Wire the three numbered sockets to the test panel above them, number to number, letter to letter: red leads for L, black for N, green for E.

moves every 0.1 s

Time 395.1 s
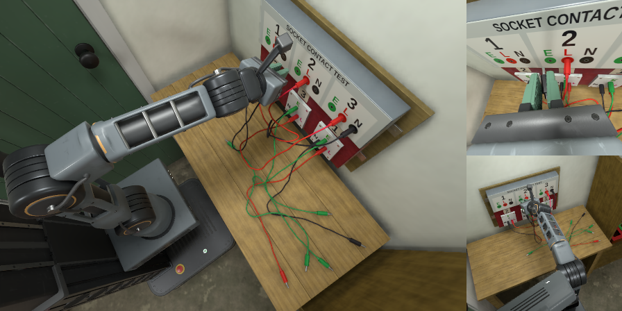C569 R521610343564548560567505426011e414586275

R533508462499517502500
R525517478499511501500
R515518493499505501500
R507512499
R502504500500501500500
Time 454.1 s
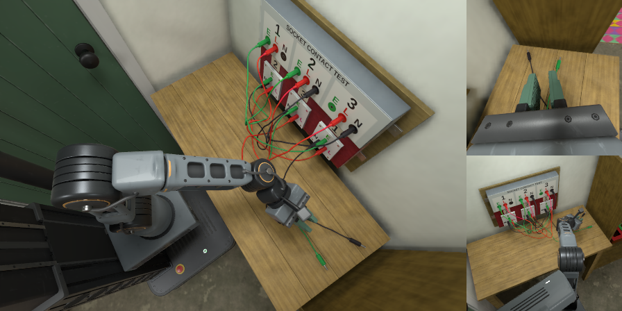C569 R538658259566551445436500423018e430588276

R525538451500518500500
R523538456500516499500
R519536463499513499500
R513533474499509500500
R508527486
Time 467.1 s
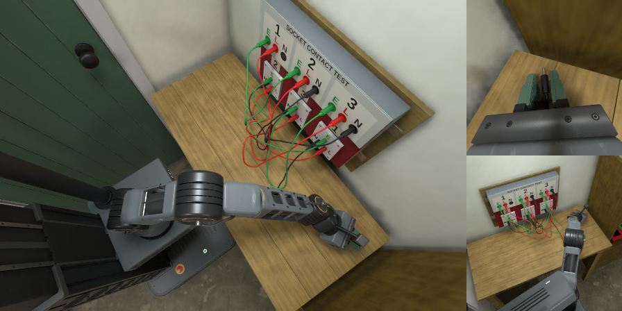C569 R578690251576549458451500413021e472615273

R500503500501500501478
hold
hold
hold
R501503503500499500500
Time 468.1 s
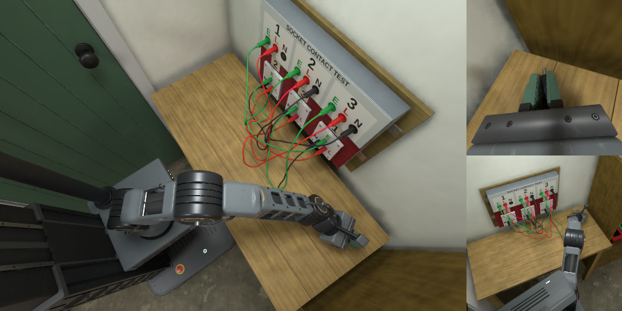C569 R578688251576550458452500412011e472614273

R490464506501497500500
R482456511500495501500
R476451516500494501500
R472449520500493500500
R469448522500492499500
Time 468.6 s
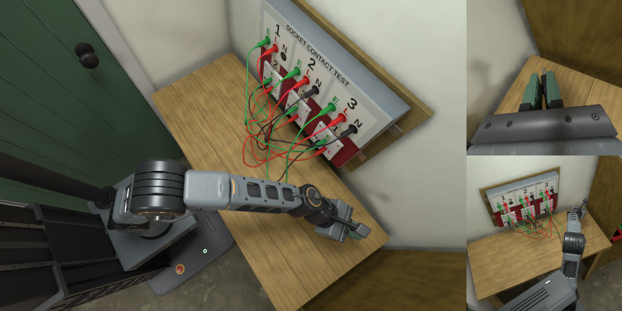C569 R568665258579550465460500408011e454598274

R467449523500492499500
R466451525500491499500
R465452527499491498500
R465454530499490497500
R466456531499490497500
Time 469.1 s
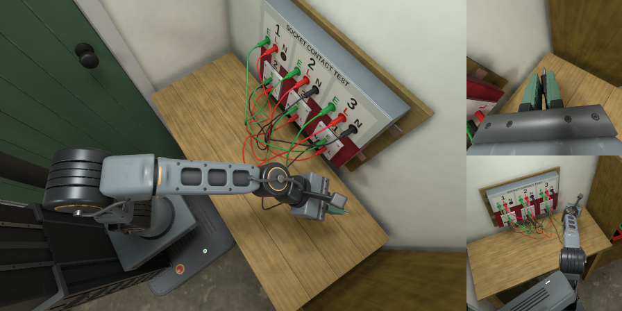C569 R549638271586547479476500403011e426587275

R466457534499490497500
R466458538499489497500
R467462541499488497500
R469465545500487497500
R472470551500486499500
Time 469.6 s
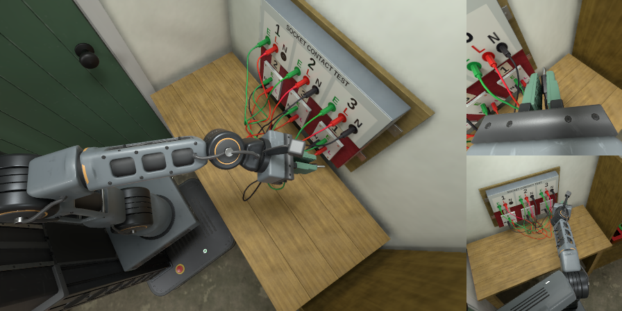C569 R530616292591541497497500400011e403586271

R475476557499485500500
R479483561499484501500
R482487565500483502500
R486494566500483503500
R488499567500483503500
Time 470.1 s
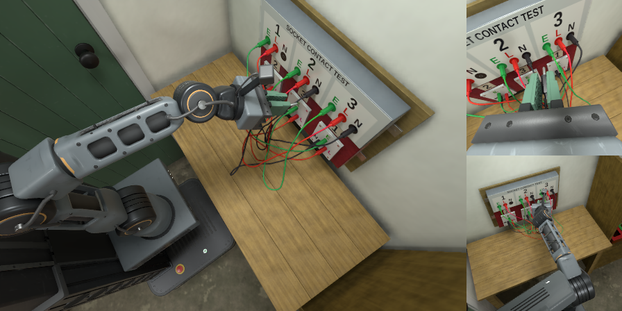C569 R517607325587543523526499403011e403586268

R491505567500483503500
R493509565500484503500
R496514558500486503500
R499516547500489503500
R503517531500493502500
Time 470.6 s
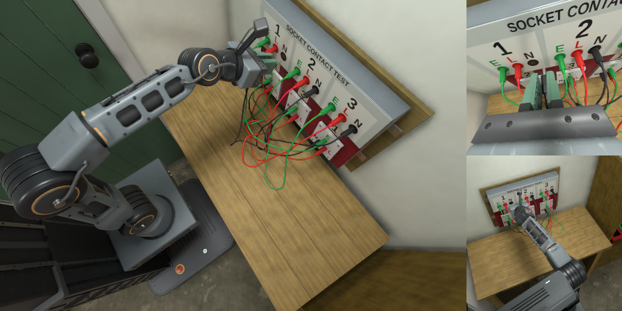C569 R513612356576548544550501413011e414586276

R505516517
R503509506500499500500
R501503502
hold
hold
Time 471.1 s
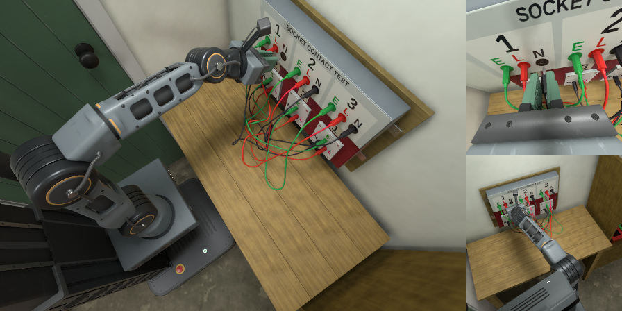C569 R515616361574548546553501415011e417586279

hold
hold
hold
hold
R501500501500499501500
R503500503499499501500
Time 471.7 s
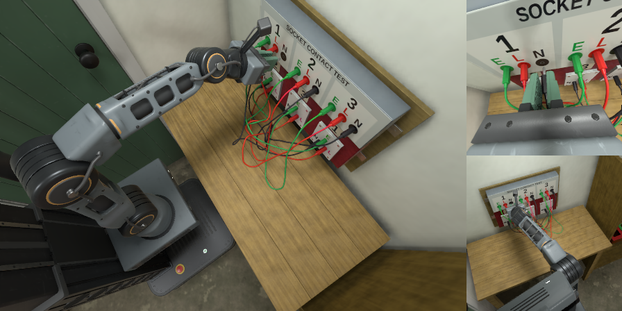C569 R515616361574548547553501415011e417586279

R504500504499500501500
R504500504
R504500503
R505500503
R505500503
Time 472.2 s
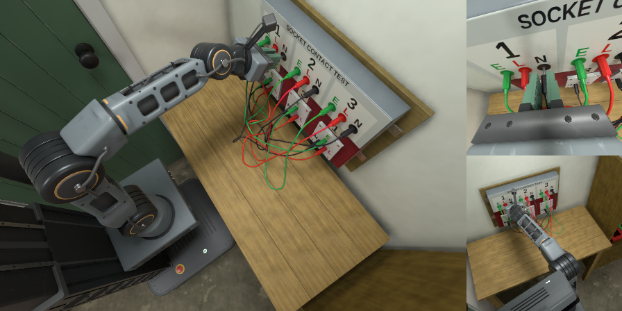C569 R517616363573550546553501415011e420586281

R505500503
R505500503
R506500503
R506499504
R506499504
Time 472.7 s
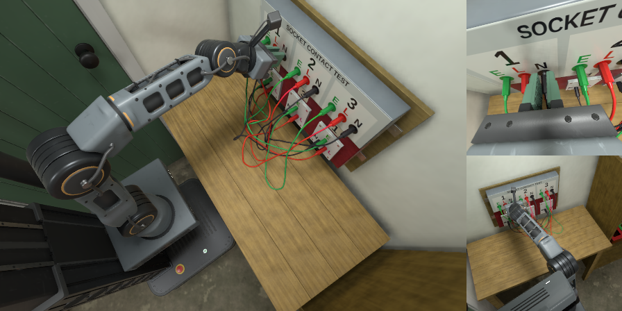C569 R519616364573550546553500415011e422587283

R507499504
R508499505501499498500
R508499505
R509499506502500498500
R511498507
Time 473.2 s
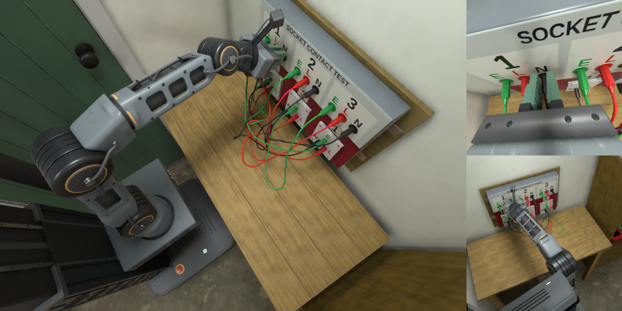C569 R520616365573550546553500415011e423587284

R513498508502500497500
R502502502500500500500
R502501502501500499500
hold
hold
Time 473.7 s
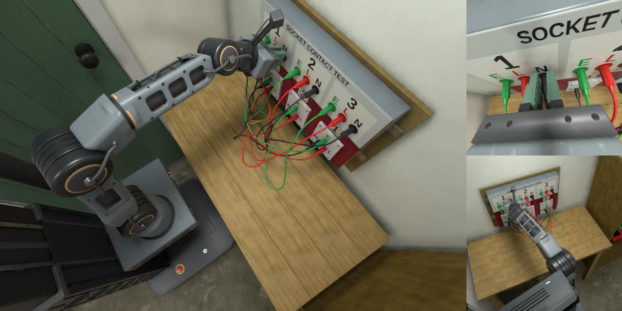C569 R520616365573550546553501415011e423587284

hold
hold
R501501500500500500500
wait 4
R500500500
hold
hold
hold
R500500500500500500510
R500500500500500500507
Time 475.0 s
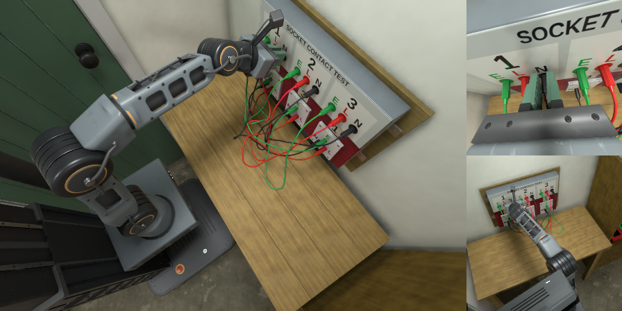C569 R520616365573550546553501415011e422587284

hold
hold
hold
hold
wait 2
R495493497501500499517
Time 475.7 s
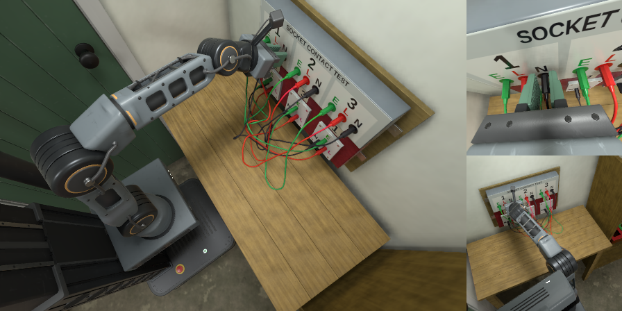C569 R520616365573550546553501415018e422587284

R488486493
R479482488
R473481484
R468480481
R467481481
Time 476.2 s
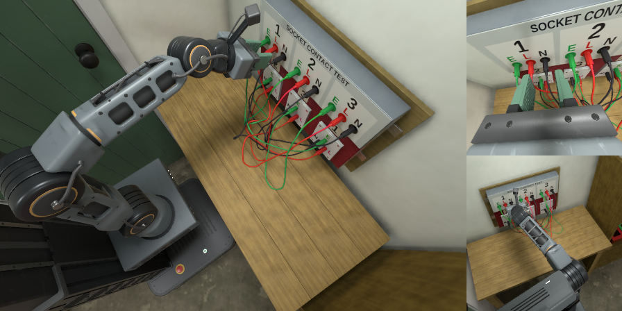C569 R507606356574549547553501415035e412586274

R469482482
R470484482
R475487486
R482491490
R491496495
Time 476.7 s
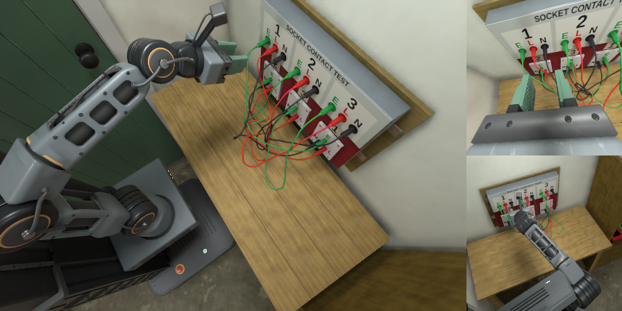C569 R493599348574549546553501415035e402587262

hold
R501500500
hold
hold
R500500500
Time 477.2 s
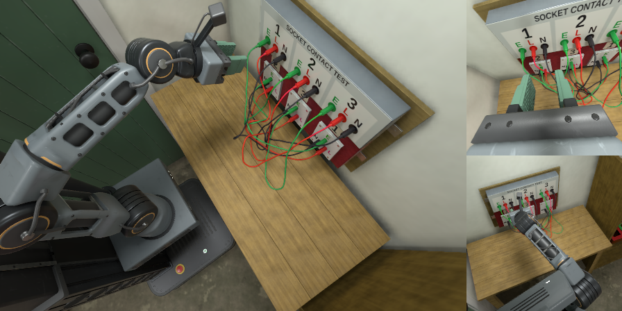C569 R493599348574549546553501415035e401587262

hold
hold
hold
hold
hold
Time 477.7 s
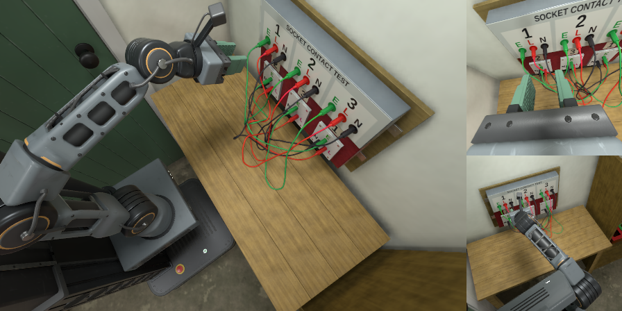C569 R493599348574549546553501415035e401587262

done
